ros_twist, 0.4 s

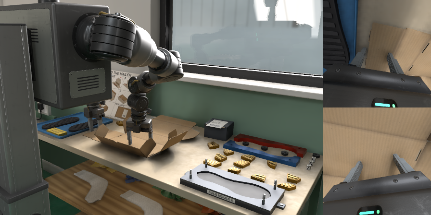R 491 66 816, 13 6 -99, 44 -90 0, 89. L 468 370 815, 1 -8 -100, 6 -100 8, 60. Base. Camera -444 -859 1346, 73 63 -26, 65 -76 1

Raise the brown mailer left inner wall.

right_twist: {linear: {x: 0.000, y: 0.000, z: 0.000}, angular: {x: 0.00, y: 0.00, z: 0.00}}
right_gripper: {position: 0.089}
left_twist: {linear: {x: 0.001, y: -0.023, z: 0.022}, angular: {x: 0.00, y: 0.00, z: 0.00}}
left_gripper: {position: 0.060}
cmd_vel: {linear: {x: 0.000, y: 0.000}, angular: {z: 0.000}}
